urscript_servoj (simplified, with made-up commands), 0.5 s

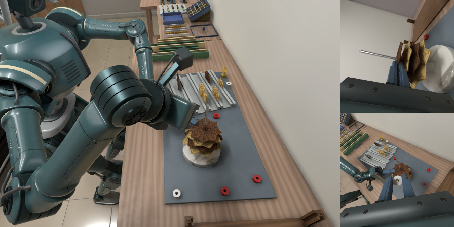R joints 73 62 -28 88 -79 95 -24, 508 -347 331, 46 55 -70, 77 -63 0, 23. L joints 91 -9 -120 78 -19 -51 39, 552 -236 141, 75 -66 -1, -1 0 -100, 4. Torso joints 338. Base. Camera 472 -644 635, 0 68 -73, 100 -4 -4
right: servoj([1.2764, 1.0868, -0.4968, 1.5290, -1.3806, 1.6563, -0.4241])
right: rq_move(202)
left: servoj([1.5805, -0.1625, -2.0891, 1.3594, -0.3265, -0.8875, 0.6760])
left: rq_move(247)
set_torso([0.338])
set_base([0.000, 0.000, 0.0000])

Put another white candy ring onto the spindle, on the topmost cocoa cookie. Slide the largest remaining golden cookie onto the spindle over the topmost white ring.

right: servoj([1.2814, 1.0540, -0.5149, 1.5210, -1.4068, 1.6399, -0.4171])
right: rq_move(207)
left: servoj([1.5772, -0.1591, -2.0882, 1.3624, -0.3312, -0.8892, 0.6749])
left: rq_move(232)
